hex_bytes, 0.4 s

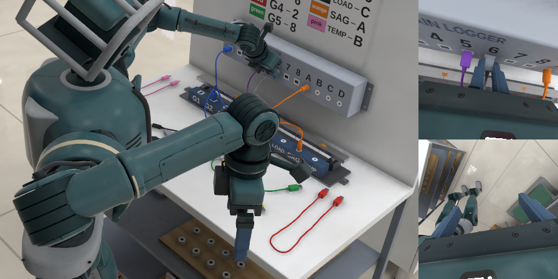R 103 679 748, 0 100 0, 5 0 -100, 110. L 273 897 1704, 47 75 47, 70 0 -71, 15. Base. Camera 1090, 5 56 82, 100 -8 0

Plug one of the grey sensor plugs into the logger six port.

8008008008008008000007C68037CD7F57F97F5C3E800800800
